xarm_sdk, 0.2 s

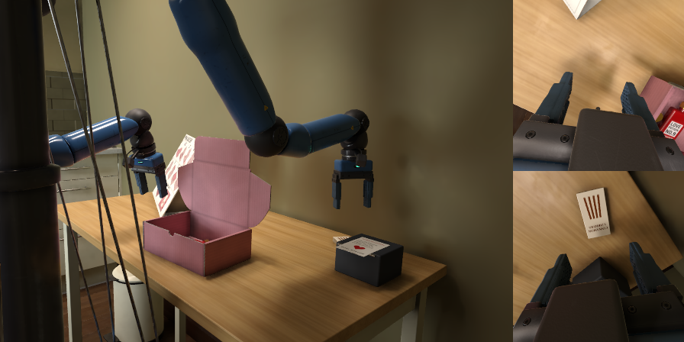R 564 -432 134, 0 -4 -100, 60 -80 3, 80. L 402 143 126, 27 0 -96, 0 -100 0, 67. Base. Camera -500 -663 390, 88 44 -16, 45 -89 3
right.set_servo_cartesian([564.3, -432.0, 134.4, 178.2, 1.6, 36.6])
right.set_gripper_position(720)
left.set_servo_cartesian([401.6, 143.2, 126.0, -179.8, -15.6, -0.3])
left.set_gripper_position(606)
base.move(0.0, 0.0, 0.0)

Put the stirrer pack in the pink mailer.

right.set_servo_cartesian([562.1, -432.3, 135.8, 178.1, 1.4, 36.5])
left.set_servo_cartesian([399.4, 142.9, 127.2, -179.8, -15.8, -0.3])
base.move(5.4, -0.6, 0.5)
